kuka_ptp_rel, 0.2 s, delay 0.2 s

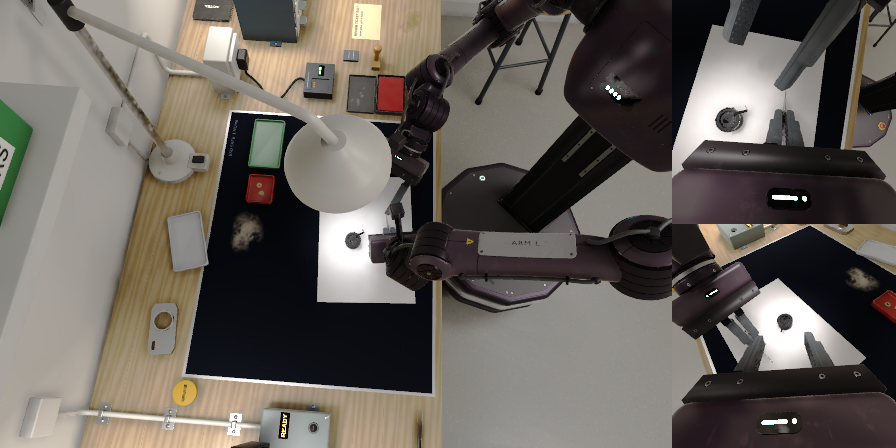R joints -20 23 7 128 -39 -47 -138, 483 -219 866, 74 20 -64, 25 -97 -1, 58. L joints 85 -10 -120 46 -44 46 -144, 493 -158 810, -34 -46 -82, -81 59 0, 5. Torso joints 699. Camera 792 4 1754, -22 -25 -94, -76 65 0

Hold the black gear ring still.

L: PTP_REL {A1 1.00, A2 0.63, A3 0.62, A4 1.28, A5 -0.46, A6 -0.08, A7 0.39}
L: GRIP(5.8)
